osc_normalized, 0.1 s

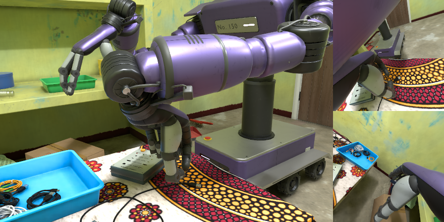R 919 -72 223, 0 0 -100, 100 0 0, 168, tips 26 -18 216, 37 182 218, 7 183 219, -22 184 213, -49 181 180. L 854 407 35, -12 16 -98, 80 61 0, 11, tips 29 -55 196, 30 -110 198, 11 -76 130, -18 -70 116, -38 -69 105. Camera 1246 934 393, -53 -81 -26, -83 55 -2

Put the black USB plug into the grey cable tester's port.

[0.000, 0.000, 0.000, 0.000, 0.000, 0.000, -1.00, 0.000, 0.000, 0.000, 0.000, 0.000, 0.000, 0.000, 0.000, 0.000, 0.000, 0.000, 0.000, 0.000, 0.000, 0.000, -0.022, 0.025, -0.023, 0.000, 0.000, 0.000, 0.86, 0.000, 0.000, 0.000, 0.000, 0.000, 0.000, 0.000, 0.000, 0.000, 0.000, 0.000, 0.000, 0.000, 0.000, 0.000]
